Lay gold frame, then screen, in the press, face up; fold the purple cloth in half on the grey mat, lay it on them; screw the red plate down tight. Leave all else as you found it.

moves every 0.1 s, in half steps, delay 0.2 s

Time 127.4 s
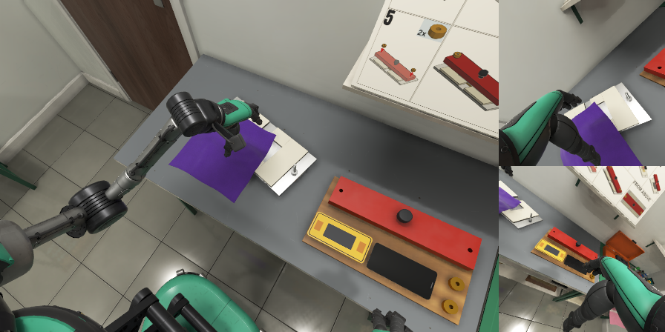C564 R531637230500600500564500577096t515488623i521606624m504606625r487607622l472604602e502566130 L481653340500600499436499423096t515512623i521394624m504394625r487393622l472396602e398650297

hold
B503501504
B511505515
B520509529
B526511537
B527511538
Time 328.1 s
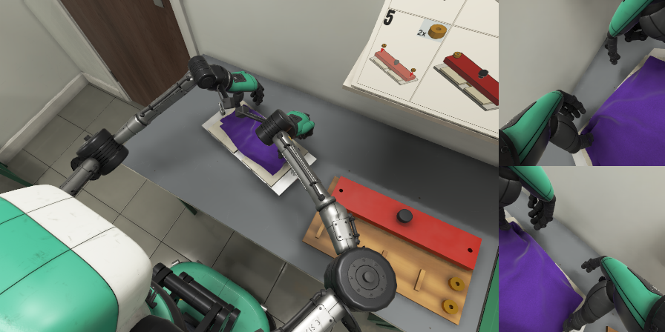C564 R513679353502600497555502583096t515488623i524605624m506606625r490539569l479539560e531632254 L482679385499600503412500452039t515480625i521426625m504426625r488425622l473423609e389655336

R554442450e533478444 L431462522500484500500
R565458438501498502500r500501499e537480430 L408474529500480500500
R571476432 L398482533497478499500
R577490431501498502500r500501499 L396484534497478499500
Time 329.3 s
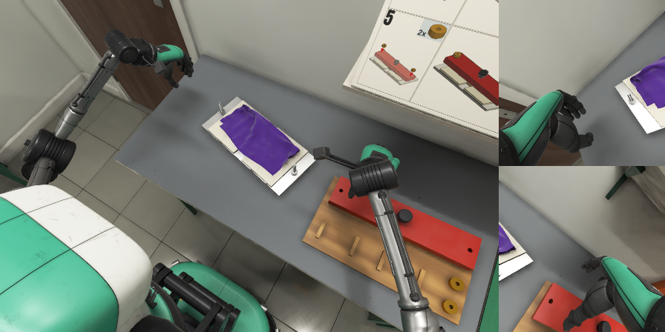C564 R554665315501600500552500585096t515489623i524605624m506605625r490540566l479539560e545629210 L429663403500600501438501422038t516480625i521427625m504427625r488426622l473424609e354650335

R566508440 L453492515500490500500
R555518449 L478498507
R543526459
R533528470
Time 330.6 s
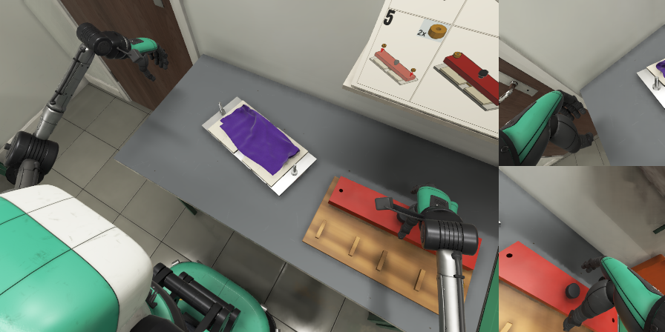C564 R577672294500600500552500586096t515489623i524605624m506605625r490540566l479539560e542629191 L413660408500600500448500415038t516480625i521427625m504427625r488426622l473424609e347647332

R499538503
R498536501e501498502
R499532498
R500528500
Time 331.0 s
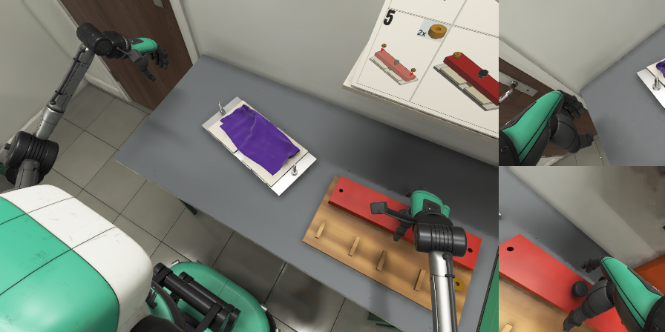C564 R577680294500600500551500586096t515489623i524605624m506605625r490540566l479539560e542630191 L413661408500600500448500415038t516480625i521427625m504427625r488426622l473424609e347647332

R499528498
R499516498
hold
hold
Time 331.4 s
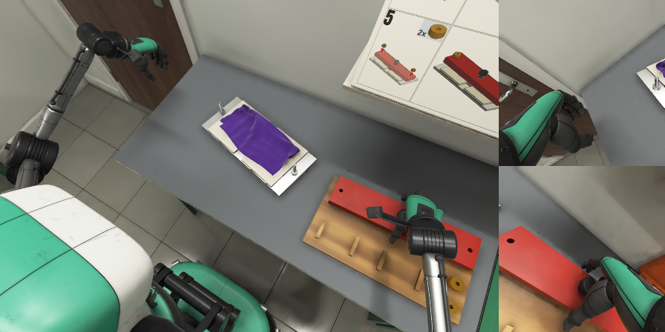C564 R577686294500600500551500586096t515489623i524605624m506605625r490540566l479539560e542630192 L413660408500600500448500415038t516480625i521427625m504427625r488426622l473424609e347647332

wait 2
Rt500507501i500491501m500495500
hold
Ri500493501m500495500
Ri500494500m500495500
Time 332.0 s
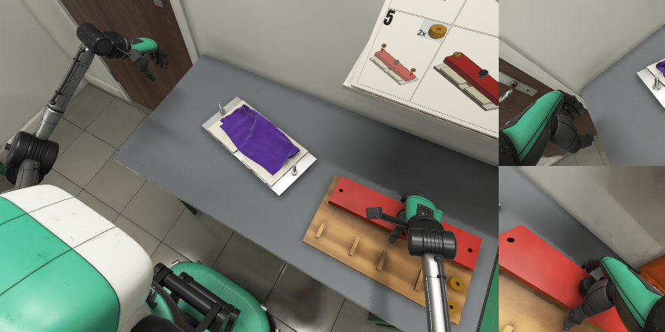C564 R577686294500600500551500586096t515490624i524603625m506604625r490540566l479539560e542630191 L413660408500600500448500415038t516480625i521427625m504427625r488426622l473424609e347647332

Rt500497500m500495500
Ri500496500m500495500
Ri500501500m500495500
Rm500495500
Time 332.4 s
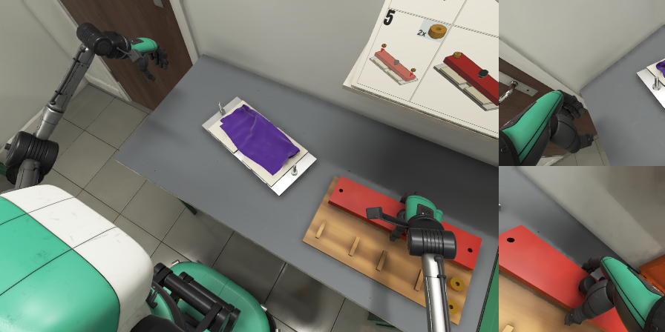C564 R577686294500600500551500586086t515494625i524593625m506596625r490540566l479539560e542630191 L413661408500600500448500415038t516480625i521427625m504427625r488426622l473424609e347647332

Rm500495500
Rt500508502i500495501m500497500r500500499l500500499
Rt500519503i499490501m500492500r500500497l500500497
Rt501528502i499486500m500488498l501500497
Rt501527501i499486500m500487498r500500497
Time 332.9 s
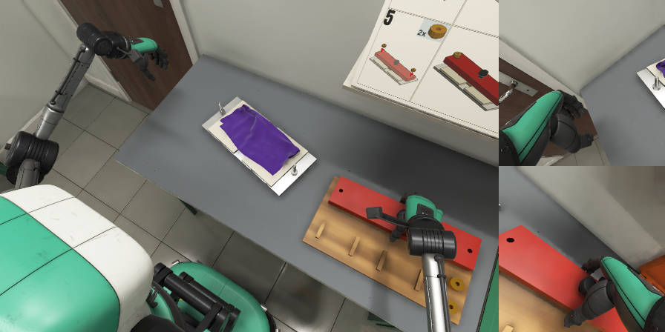C564 R577686294500600500551500586081t515496625i524592626m506592625r490540566l479539559e542630191 L413661408500600500448500415038t516480625i521427625m504427625r488426622l473424609e347647332

Rt501526500i499484500m500486498r500500497l501501498
Rm500485499r500500497l501500498
Rr500500497l500500498
R500498500r500500497l500500498
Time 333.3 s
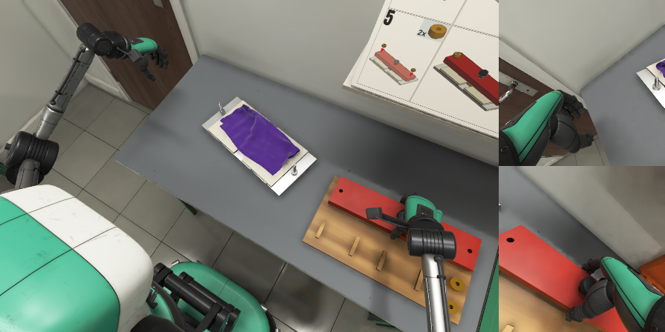C564 R577687294500600500551500586075t515501626i523591626m506591625r490540562l479540556e542630191 L413660408500600500448500415038t516480625i521427625m504427625r488426622l473424609e347647332

hold
Rm500486498r500501497l500501498
hold
hold
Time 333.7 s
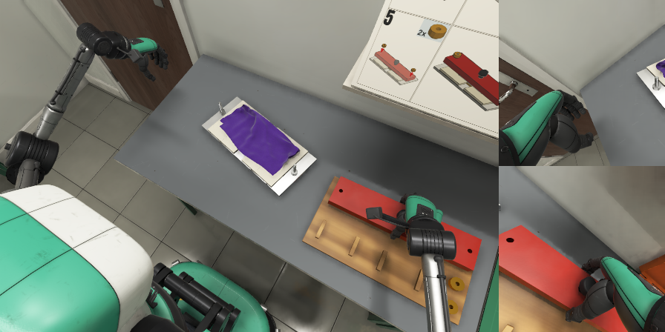C564 R577687294500600500551500586075t515501626i523591626m506590625r490540559l479540553e542630191 L413661408500600500448500415038t516480625i521427625m504427625r488426622l473424609e347647332

Rt500526500r500501499l500501499
hold
R500496500
Rr499501499
hold
R498494501
R495476503
R486454508
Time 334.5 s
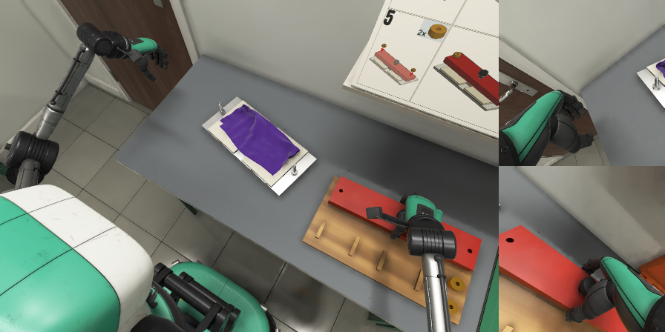C564 R577686294500600500551500586075t515501626i523590626m506590625r490542556l478542551e542630191 L413661408500600500448500415038t516480625i521427625m504427625r488426622l473424609e347647332

R467434523500502500500
R446426538500506500500
R430432551500506500500
R423446558499506498500
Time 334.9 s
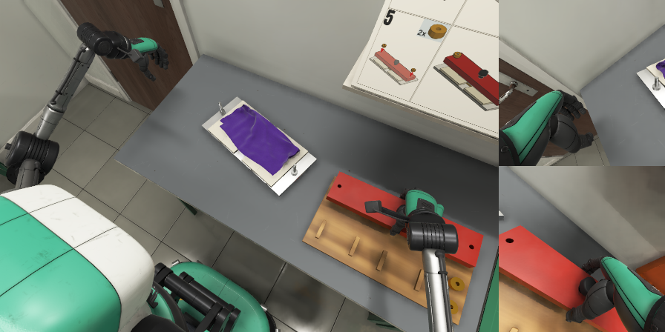C564 R574679296500600500552500586075t515501626i523590626m506590625r490542556l478542551e543629192 L414660408500600500448500415038t516480625i521427625m504427625r488426622l473424609e347647332

R416468562499508498500
R413482564500508500500e507498568
R411492565500508500500e504498575
R413494564500508500500e500498580
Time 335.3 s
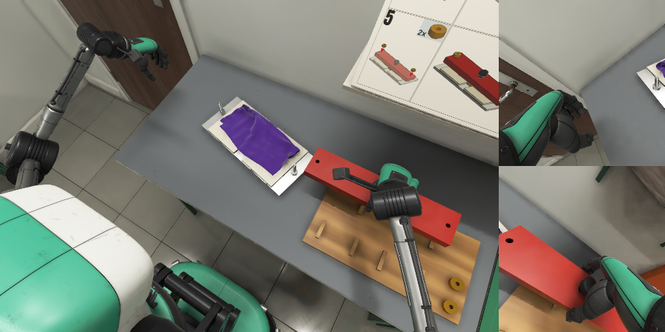C564 R558668308500600500556500583075t514501626i524590626m506590625r490542556l478542551e545629203 L413661408500600500448500415038t516480625i521427625m504427625r488426622l473424609e347647332

R410498563500508500500e495500583
R413496564500508500500e488500587
R411496565500508500500e482500592
R410496563500508500500e476500593
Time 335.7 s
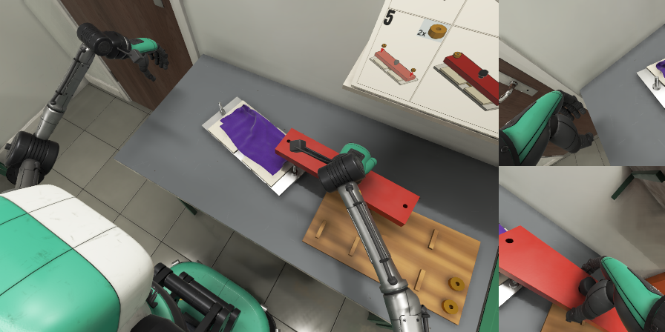C564 R539668322500600500561500579075t514501626i524590626m506590625r490542556l478542551e545629220 L413661408500600500448500415038t516480625i521427625m504427625r488426622l473424609e347647332

R410496563500508500500e468498593
R413496564500510500500e461496593
R413494564502510499500t502526500r500501500e453496591
R412496562502508499500e445496586
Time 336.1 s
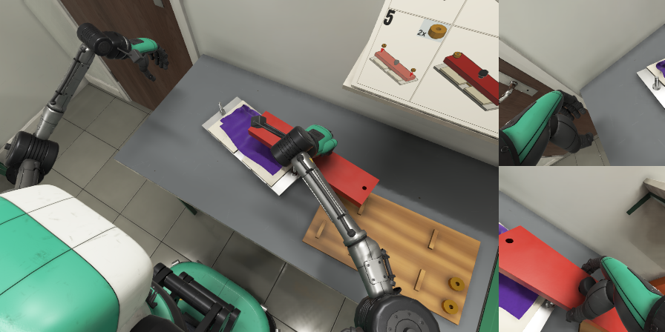C564 R520668336500600499566501575075t515501626i524590626m506590625r490542556l478542551e539629240 L413661408500600500448500415038t516480625i521427625m504427625r488426622l473424609e347647332

R417496559502508499500e441496579
R423500555500506500500e440496570
R433506547500504500500e444500558
R443508540e452502544
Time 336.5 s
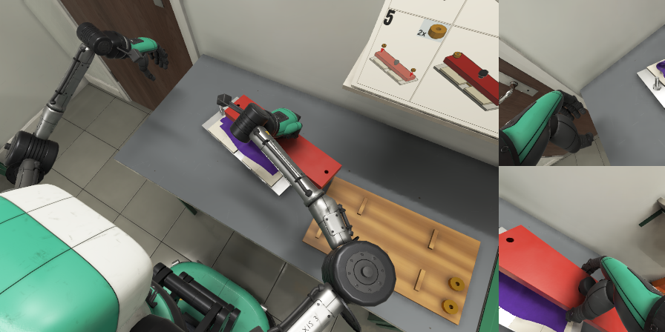C564 R501668350500600500571500570075t515501626i524590626m506590625r490543556l478542551e528628259 L413660408500600500448500415038t516480625i521427625m504427625r488426622l473424609e346647332

R454510531e460504534
R465508524e468504525
R480504513e482502513
Re495500503
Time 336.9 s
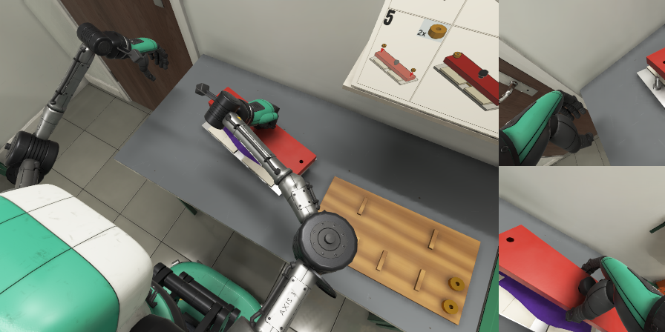C564 R489670359500600499572500569075t516501626i524590626m506590625r490543556l478542551e517628269 L413661408500600500448500415038t516480625i521427625m504427625r488426622l473424609e347647332

hold
hold
hold
hold
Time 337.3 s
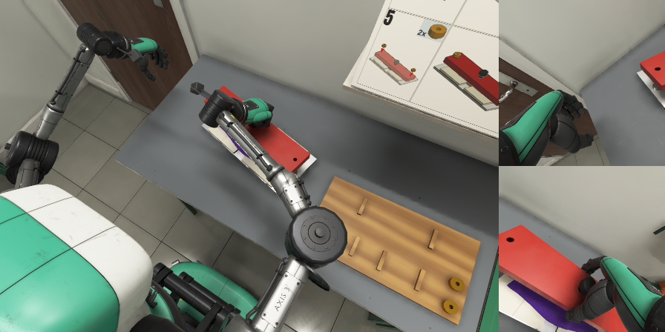C564 R486671360500600500572500569075t516501626i524590626m506590625r490543556l478542551e514629271 L413661408500600500448500415038t516480625i521427625m504427625r488426622l473424609e347647332

R500500500
R501504502
R501504502
R500502500
R499502498
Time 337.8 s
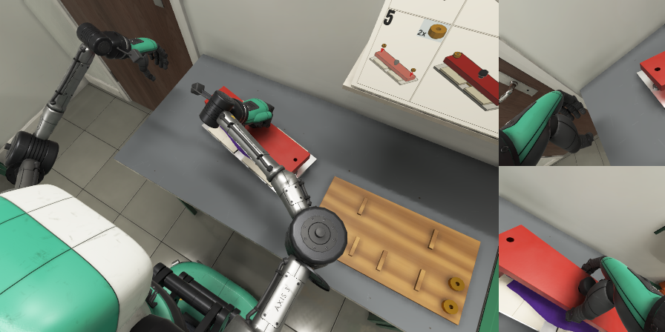C564 R486672361500600500572500569075t516501626i524590626m506590625r490543556l478542551e514629271 L413661408500600500448500415038t516480625i521427625m504427625r488426622l473424609e347647332

R499506498t500525500i500485500m499486498
R499508498
R499508498
R499504498
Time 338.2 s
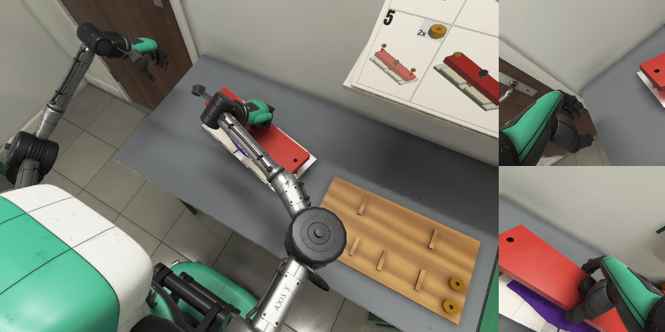C564 R486674361500600500572500569075t515500626i524590626m506590625r490543556l478542551e514630271 L413661408500600500448500415038t516480625i521427625m504427625r488426622l473424609e347647332

hold
hold
hold
hold
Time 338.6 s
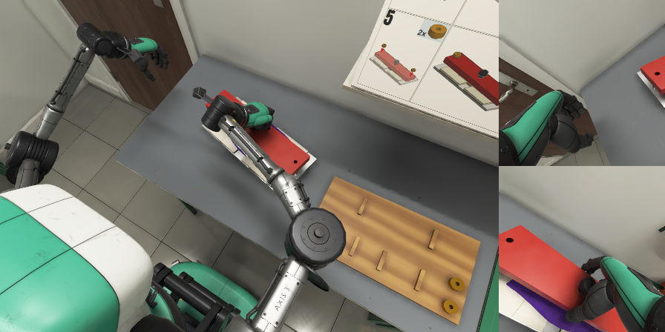C564 R486676361500600500572500569075t515500626i524590626m506590625r490543556l478542551e514631271 L413661408500600500448500415038t516480625i521427625m504427625r488426622l473424609e347647332

hold
R499498498
R499502498
R499506498
R500506500
R500506500
R499506498
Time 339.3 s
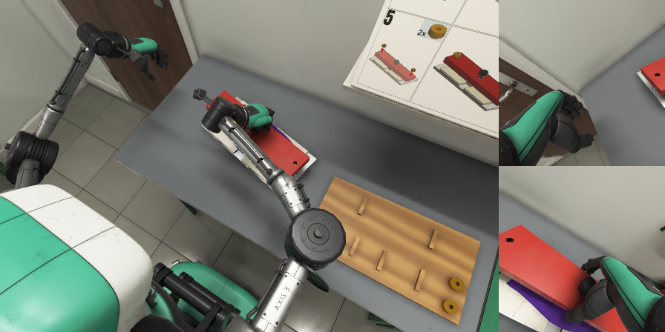C564 R486677361500600500572500569075t515500626i524590626m506590625r490543556l478542551e514632271 L413661408500600500448500415038t516480625i521427625m504427625r488426622l473424609e347647332

R499506498
R499506498
R499508498
R499508498
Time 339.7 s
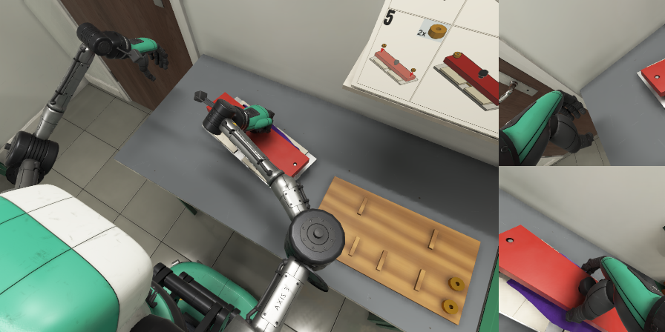C564 R486680361500600500572500569075t515500626i524590626m506590625r490543556l478542551e514633271 L413661408500600500448500415038t516480625i521427625m504427625r488426622l473424609e347647332

R500506500
R500506500
R499506498
R499506498
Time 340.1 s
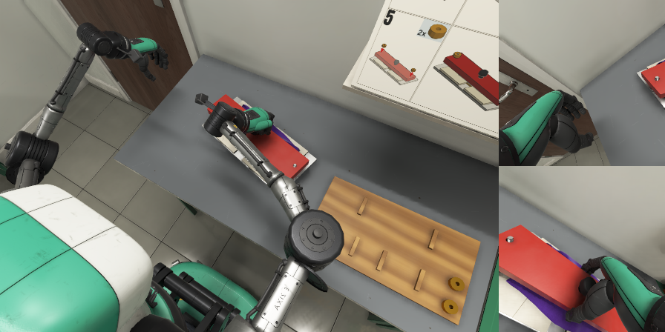C564 R486682361500600500572500569075t515500626i524590626m506590625r490543556l478542551e514634271 L413661408500600500448500415038t516480625i521427625m504427625r488426622l473424609e347647332

R501506497
R501508497
R499504498t501528499i499485499m500486498e502498499
Re502494499
